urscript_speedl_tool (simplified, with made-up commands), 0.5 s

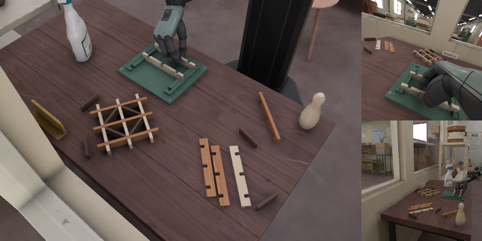R -20 742 815, 25 93 -28, -64 -6 -77, 5, tips 20 43 149, 31 67 150, 10 67 150, -14 51 67. Base. Camera 777, -2 80 59, 100 2 0

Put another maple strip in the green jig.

speedl(in_tool([0.009, 0.000, -0.018, 0.00, 0.00, 0.00]), a=5)
rq_move(219)
set_thumb([0.000, -0.017, 0.000])
set_index([0.001, 0.017, 0.000])
set_middle([0.000, 0.020, 0.000])
set_ring([0.000, 0.000, 0.006])
set_base([0.000, 0.000, 0.000])
